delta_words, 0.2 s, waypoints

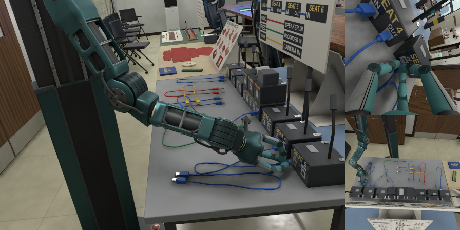R 267 466 629, 87 48 4, 28 -44 -85, 5, tips 0 -15 152, -1 -1 144, -13 8 152. Base. Camera 508, -4 43 90, 99 10 0

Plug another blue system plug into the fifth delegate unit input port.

R right 5 close 5t500517491i497498498m522486485 B500500500
